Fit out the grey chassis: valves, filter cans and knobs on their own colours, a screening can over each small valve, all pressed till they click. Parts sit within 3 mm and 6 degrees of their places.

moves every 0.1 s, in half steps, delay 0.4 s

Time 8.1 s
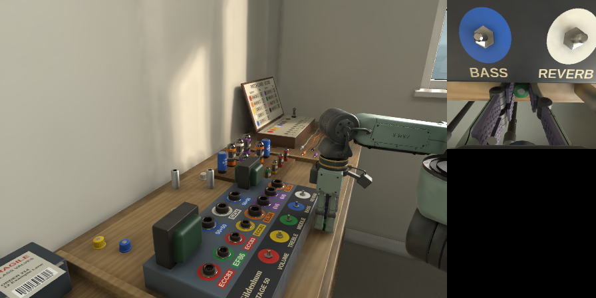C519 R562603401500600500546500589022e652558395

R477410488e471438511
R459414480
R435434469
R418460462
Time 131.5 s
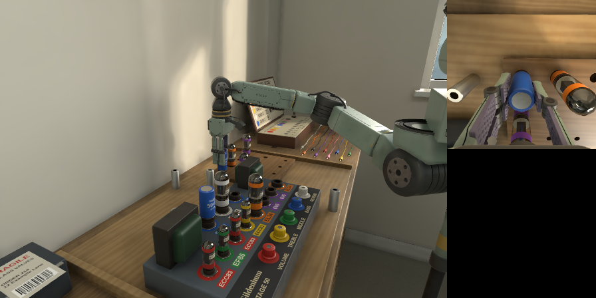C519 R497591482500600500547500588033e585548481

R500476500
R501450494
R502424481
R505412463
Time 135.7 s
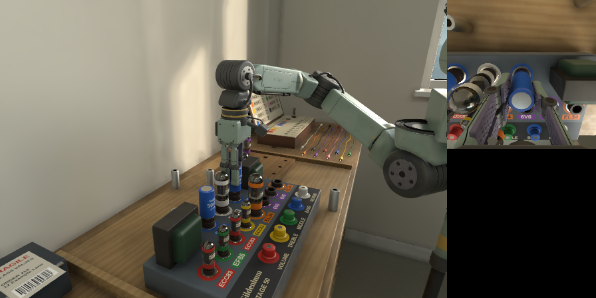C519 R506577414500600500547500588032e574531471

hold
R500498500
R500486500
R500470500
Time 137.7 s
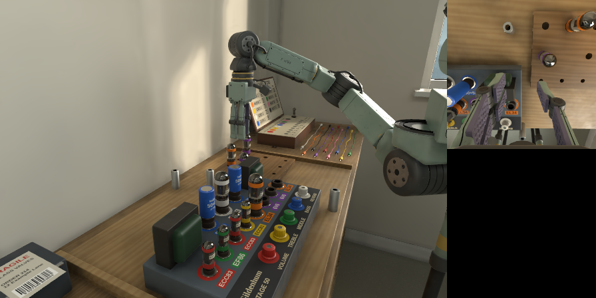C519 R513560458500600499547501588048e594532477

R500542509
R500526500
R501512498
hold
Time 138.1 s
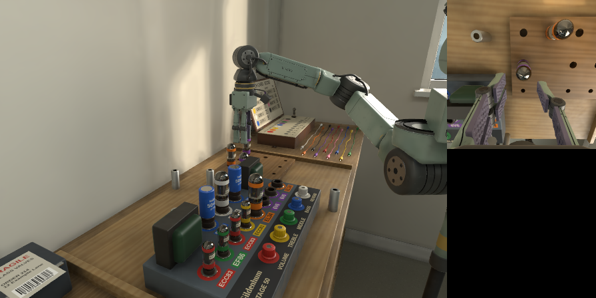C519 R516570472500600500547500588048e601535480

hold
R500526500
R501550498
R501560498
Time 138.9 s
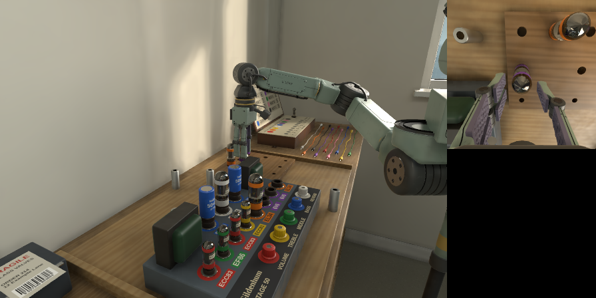C519 R516582472500600500547500588048e603541482

hold
R500500500500500500460
R500500500500500500460
R500500500500500500460
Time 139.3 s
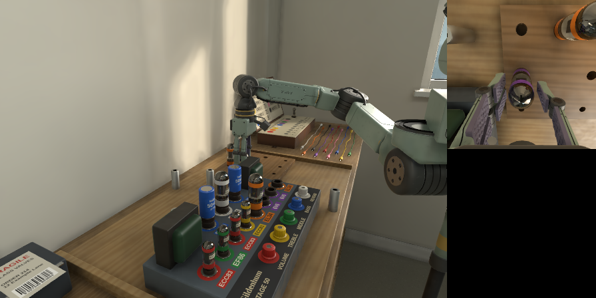C519 R516589472500600500547500588048e604545483

R500500500500500500460
R500500500500500500465
hold
hold
hold
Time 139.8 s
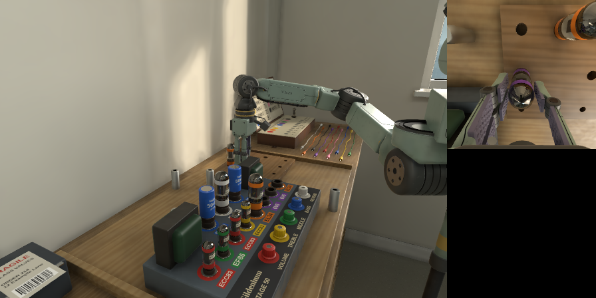C519 R516589472500600500547500588036e604545483

R500498500
R500486500
R500468500
R500442500
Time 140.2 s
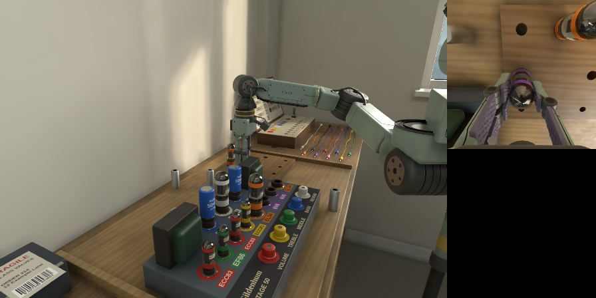C519 R516589472500600500547500588032e604545483

R501422498
R501408492
R502404481
R505416459
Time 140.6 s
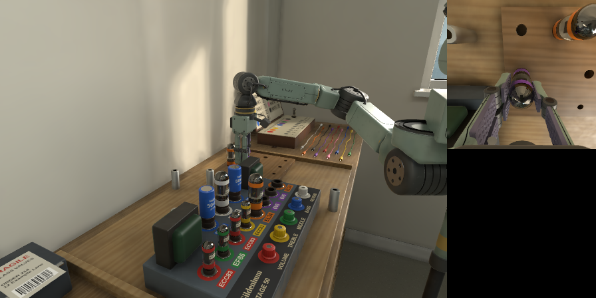C519 R516586472500600500547500588032e604544483

R508432436
R510448417e494458480
R510464406e493462482
R513480401e492472483
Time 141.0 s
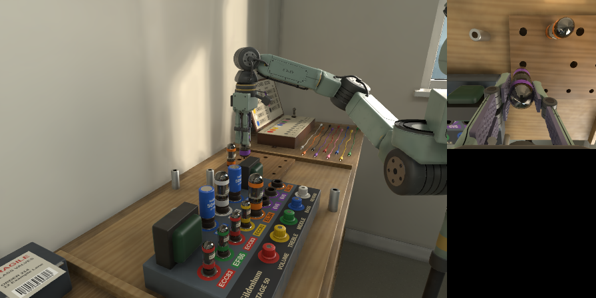C519 R516566470500600500547500588032e601534480

R512490398e488476484
R512496398e483478484
R513502401e478482486
R513510401e460504496
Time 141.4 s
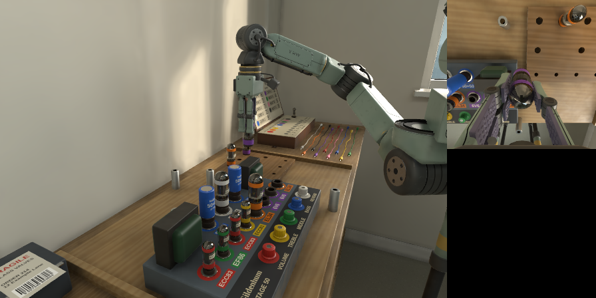C519 R518554453500600501547500588032e600525475

R511518400e454508495
R510532408e451516496
R510544422e450528500
R506552452e467528505
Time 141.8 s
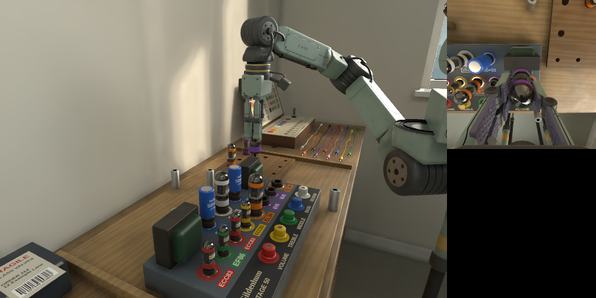C519 R521553431500600501547499588032e596520472

R501554477
R501544492
R501530498
hold
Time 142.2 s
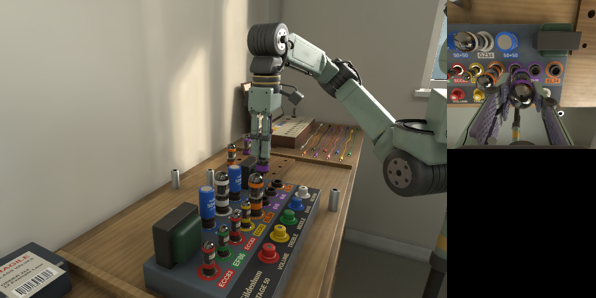C519 R523560410500600501547499588032e586524471

hold
R500500500
hold
hold
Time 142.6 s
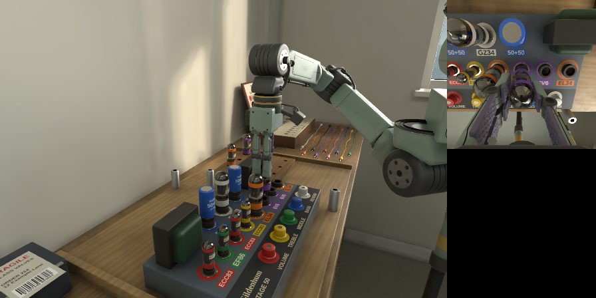C519 R524569407500600500547500588032e583528472

R502504501
R502508501
R500512500
R500514500
R500514500
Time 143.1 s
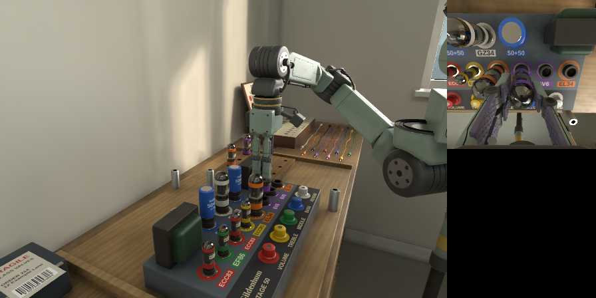C519 R524570407500600500547500588032e583528473

R500514500
R500514500
R500514500
R500518500
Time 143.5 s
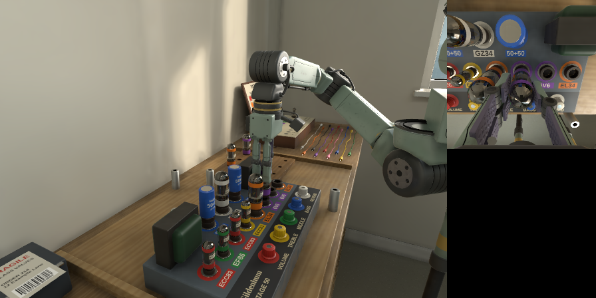C519 R524573407500600500547500588032e583529473

R500522500
R500524500
hold
hold
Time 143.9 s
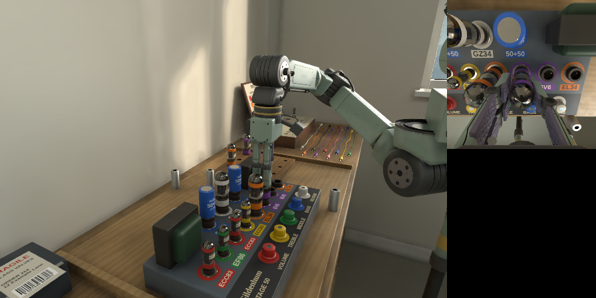C519 R524574407499600500548500588032e583530474

R500510500
R500500500
R500498500
R500498500500498500510
R500498500500498500508
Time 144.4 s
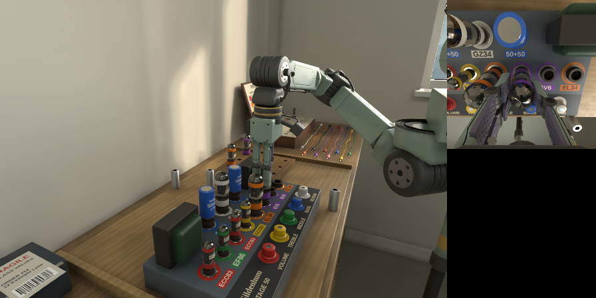C519 R524575407499600500548500588032e583530474

hold
hold
R500498500
R500486500
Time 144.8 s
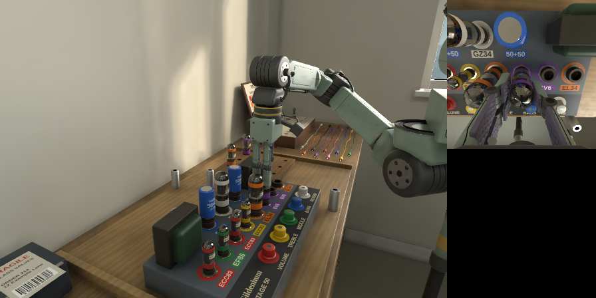C519 R524574407499600500547500588034e583530474

R500468500
R501444503
R500430509501502498508e508468486
R500430526
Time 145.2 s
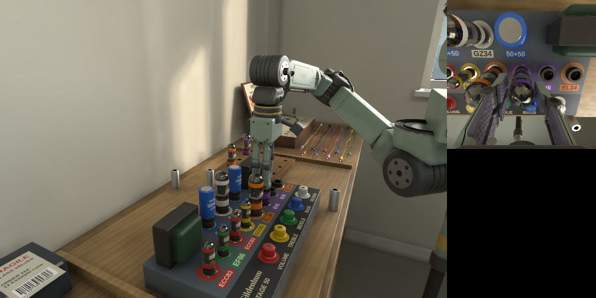C519 R524574407500600500547500588040e583530474

R499444548500502500500
R498466575500504500500
R498484595500506500500
R497498601500508500500
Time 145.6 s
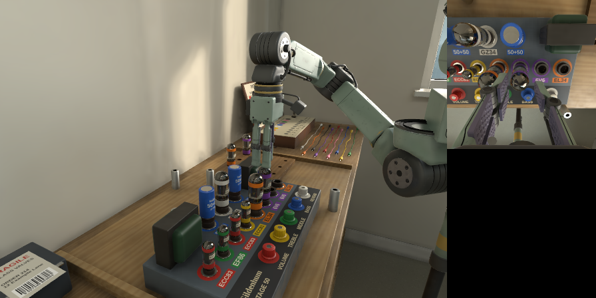C519 R524561409500600500547500588041e584525471

R498506604500508500500e541526522
R499510602503506499500e543518517
R498510604503506499500e550498506
R498510604502506501500e544496504
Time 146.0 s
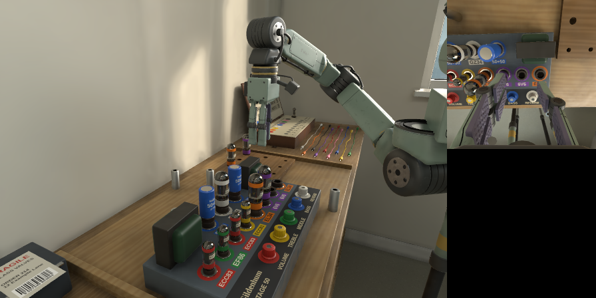C519 R524554426500600500550500586048e591527474

R498510604502506501500e532508507
R497510601502506501500
R496510603500506500500e519502502
R498510604502506501500e519488495
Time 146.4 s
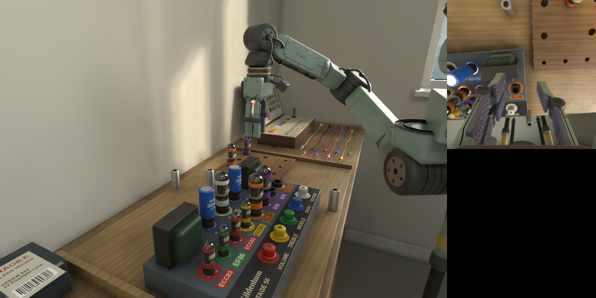C519 R523556450500600500555500584048e600530478

R499510607502508501500e510494498
R496510603502506501500
R496510605502506501500
R497510601502506501500
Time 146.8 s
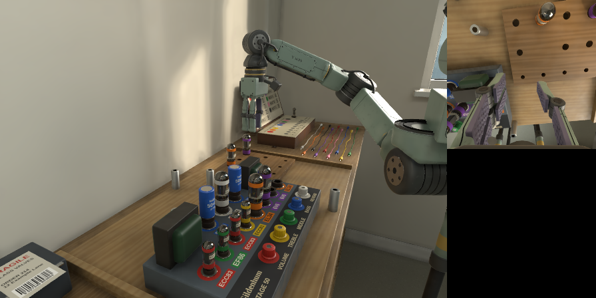C519 R523558472500600499559501581048e606532479

R496510603503506499500
R495512601503506499500
R495514601504506502500
R497522597504506502500
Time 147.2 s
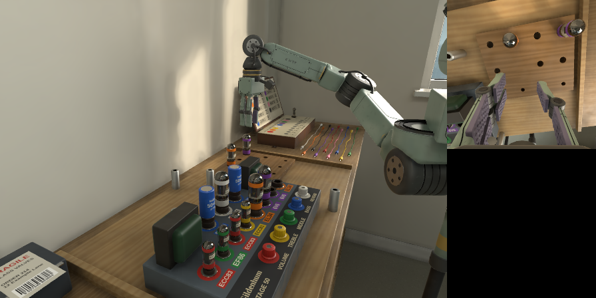C519 R523560496500600499563501578048e606533479

R497532586502506501500
R494542559
R495548533503502499500
R498540514
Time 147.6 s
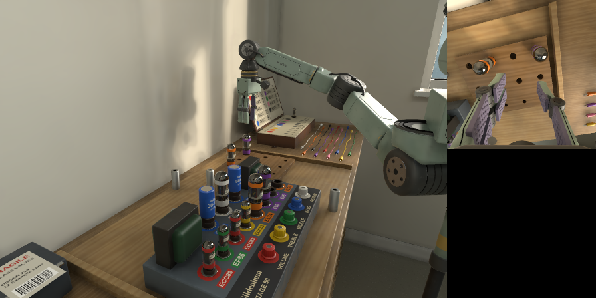C519 R523563518500600499566501575048e598535479

R498528504502500501500
R498514499
hold
hold
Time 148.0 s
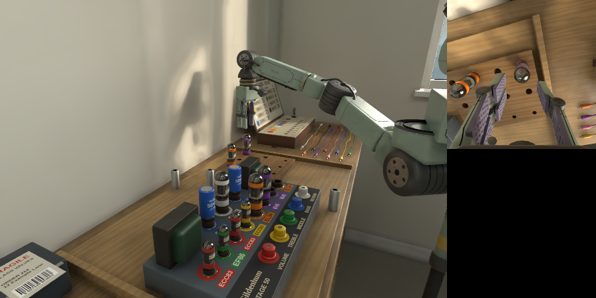C519 R523572530501600499568500573048e592539480

hold
hold
R500526500
R503550499
R502562501
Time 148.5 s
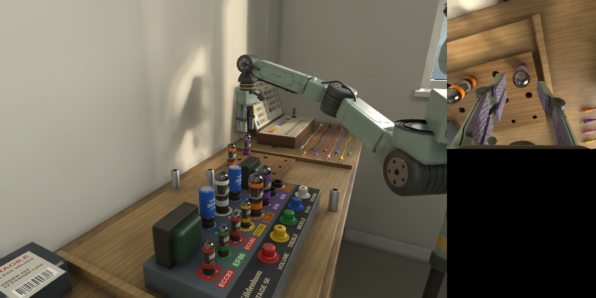C519 R522574530500600500568500573048e593541481

R500556500
R501540498
R500520500
R500508500
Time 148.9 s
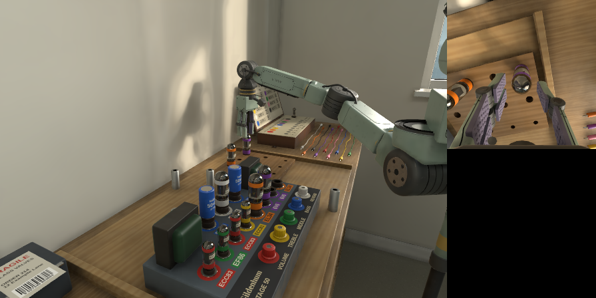C519 R523581530500600500568500573048e595544482

hold
hold
R500498500500500500460
R500498500500500500460
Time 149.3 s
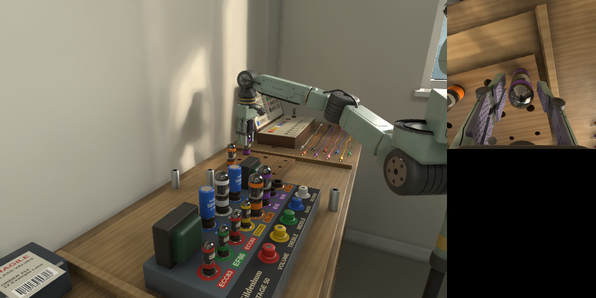C519 R523589530500600500568500573048e598548483

R500500500500500500460
R500500500500500500460
R500500500500500500462
hold
hold
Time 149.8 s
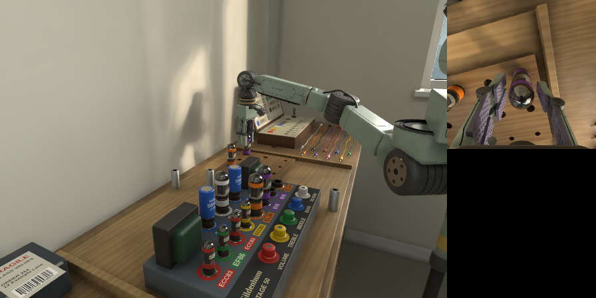C519 R523589530500600500568500573045e598548484

hold
R500498500
R500486500
R501468498
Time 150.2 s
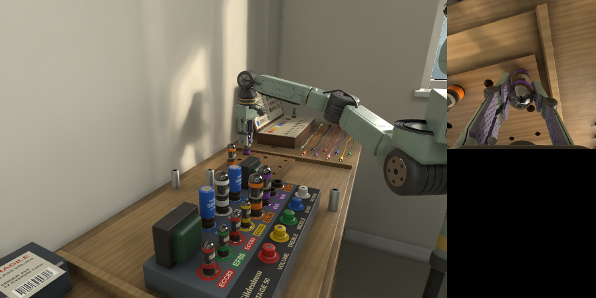C519 R523589530500600500568500573032e598548484

R500442489
R503424479
R503418458
R504428436
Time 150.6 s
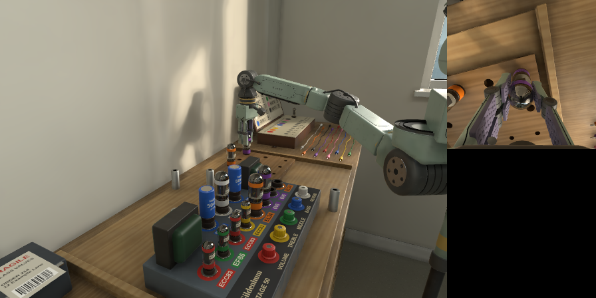C519 R523588530500600500568500573032e597548483

R507442420
R508456407
R508468401
R509476399
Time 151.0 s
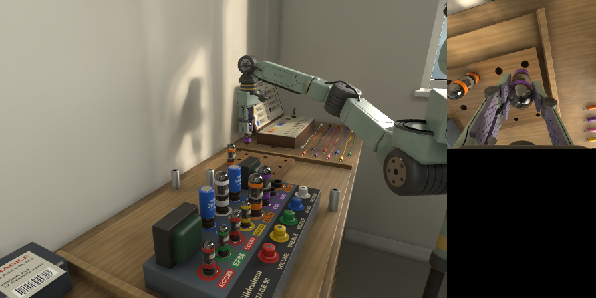C519 R523573524500600500568500573032e597540481

R508482397
R508484397
R507486398
R506486396e512480492
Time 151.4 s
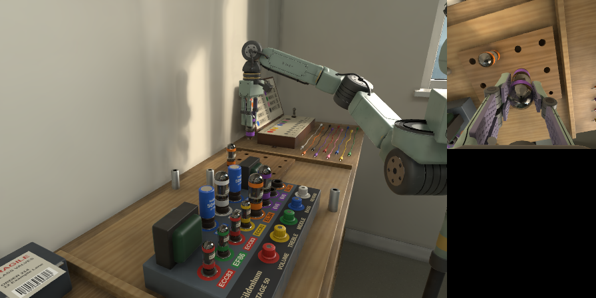C519 R524562505500600501568499573032e605534480

R506486396e507476490
R507486394e502478490
R508488397e496480489
R507486398e493476486
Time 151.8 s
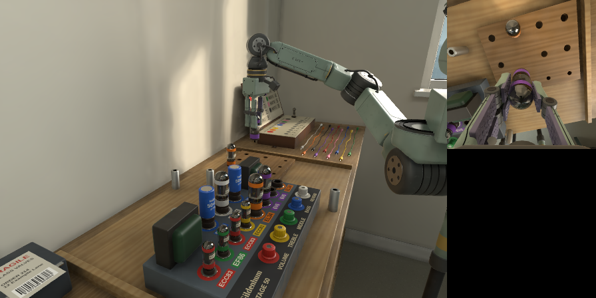C519 R526559482500600501568499573032e610531479

R508488397
R506492396
R506500396e470490493
R507508398e461504500
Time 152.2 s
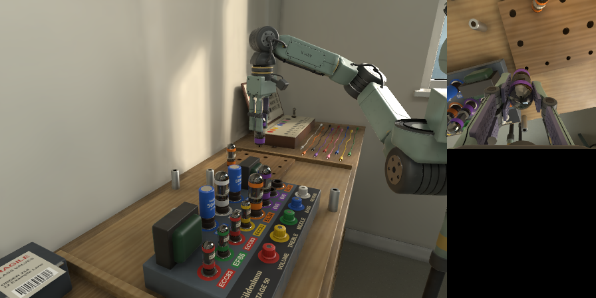C519 R528556460500600501568499573032e611526476

R505526408e462506501
R504544425e462518507
R504556451e464538517
R501556477e478538516
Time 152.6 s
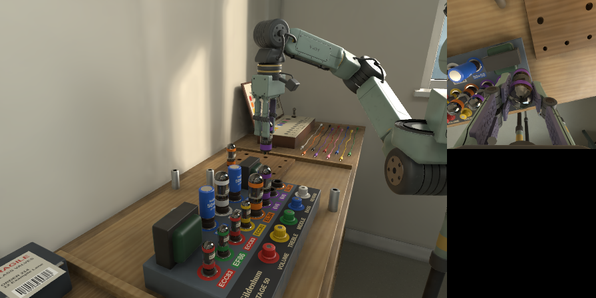C519 R529554437500600501568499573032e607521474

R500544491
R499528497
R500514500
hold
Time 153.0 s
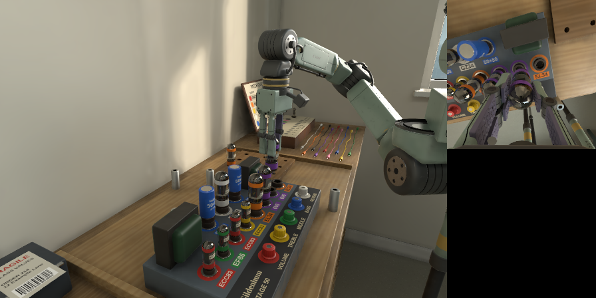C519 R530562421500600501568499573032e599525475

hold
R500500500
hold
R500504500
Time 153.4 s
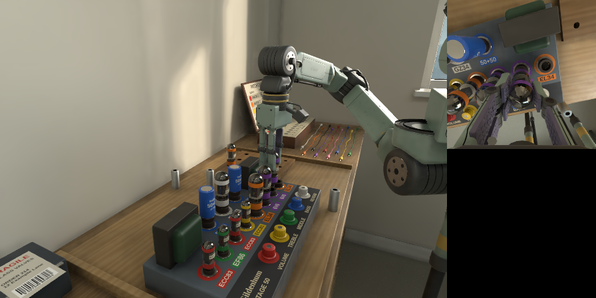C519 R530569420500600500568500573032e597529477

R500508500
R500514500
R500518500
R501520498
R500520500
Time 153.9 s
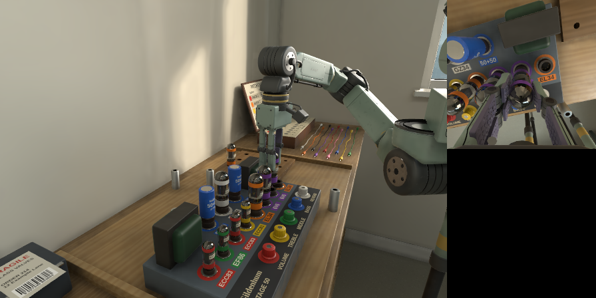C519 R530570420500600500568500573032e598529477

R500518500
R500522500
hold
hold
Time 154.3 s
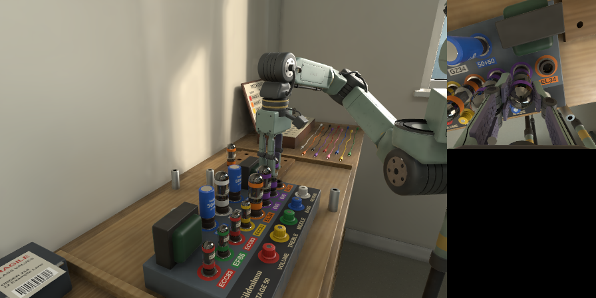C519 R530574420500600500568500573032e597531478

R500510500
R500500500
R500498500
R500498500501500498510
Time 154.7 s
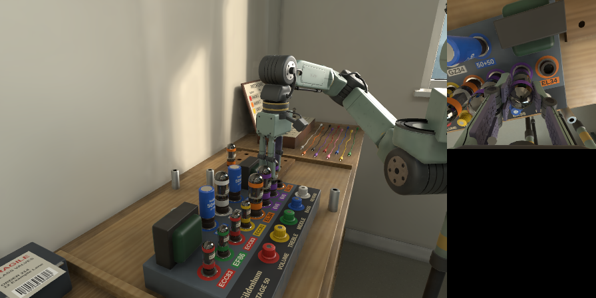C519 R530574420499600500568500573032e597532478

R500498500501500498508
hold
hold
R500498500
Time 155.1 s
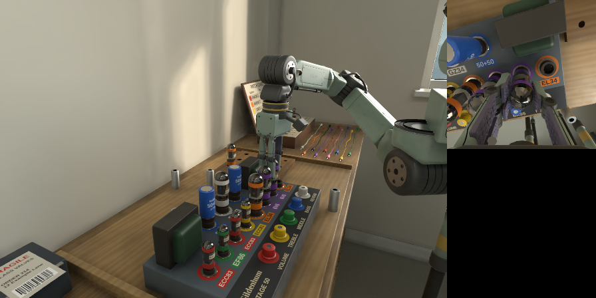C519 R530574420499600500568500573032e598532478

R500484500
R500466500
R499442502
R496424509500500500508e503468484
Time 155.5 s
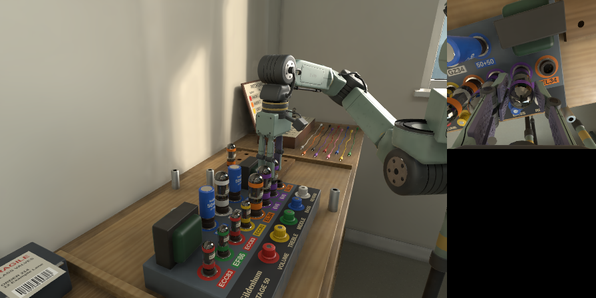C519 R530574420500600500568500573040e597531478

R491432531500498500500e507478490
R483448554e507496499
R474472580500496500500e506512507
R468492597500494500500e505524513
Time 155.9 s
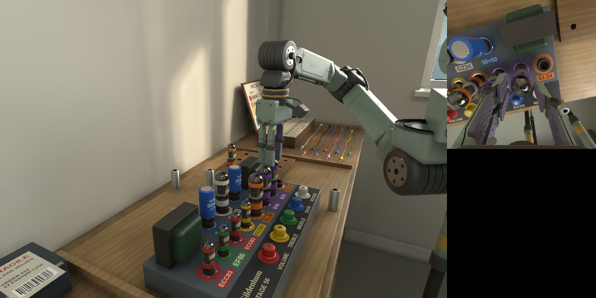C519 R530564420500600500568500573040e597528477

R469506602e503528514
R468514604502496501500e501528513
R464516607502494501500e507508505
R466516603e505492498
